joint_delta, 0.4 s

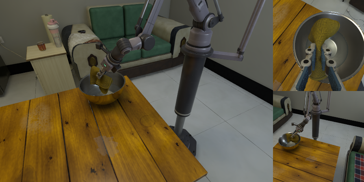R joints 39 45 154 -39 74 -109, 309 -436 826, -16 -64 -75, -97 25 -1, 9. Camera 888 -43 1227, -76 -27 -60, -33 94 -1

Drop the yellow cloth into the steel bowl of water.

R547584541493524531496
